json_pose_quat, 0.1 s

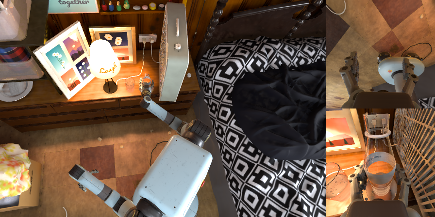R 575 -526 640, 52 -80 -31, -84 -55 1, 69. L 468 241 507, -16 0 -99, 0 -100 0, 104. Camera 124 183 1942, 16 -41 -90, -83 -55 10
{"right": {"position": [0.575, -0.526, 0.640], "rotation": [0.282, 0.713, -0.385, 0.514], "gripper": 0.069}, "left": {"position": [0.468, 0.241, 0.507], "rotation": [0.000, -0.997, -0.001, 0.079], "gripper": 0.104}}

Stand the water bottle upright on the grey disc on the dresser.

{"right": {"position": [0.575, -0.526, 0.644], "gripper": 0.072}, "left": {"position": [0.469, 0.241, 0.508], "rotation": [0.000, -0.997, -0.001, 0.078]}}
